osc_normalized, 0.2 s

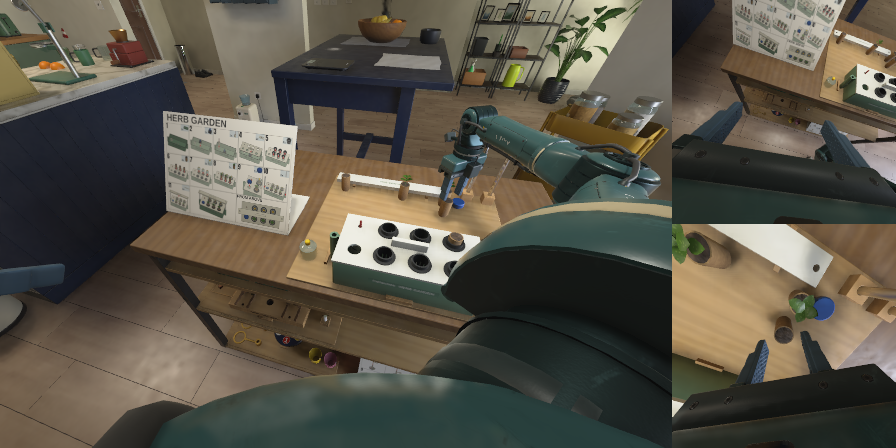R 388 -661 94, -1 -1 -100, -18 -98 1, 46. L 429 149 319, 50 -51 -70, -71 -71 1, 110. Base. Head -35 44. Camera 97 -47 532, 59 -42 -69, -58 -82 0

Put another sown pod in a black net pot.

[0.000, -0.001, -0.044, 0.012, -0.008, -0.014, 0.17, 0.000, 0.000, 0.000, 0.000, 0.000, 0.000, -1.00, 0.000, 0.000, 0.000, 0.000, 0.000]
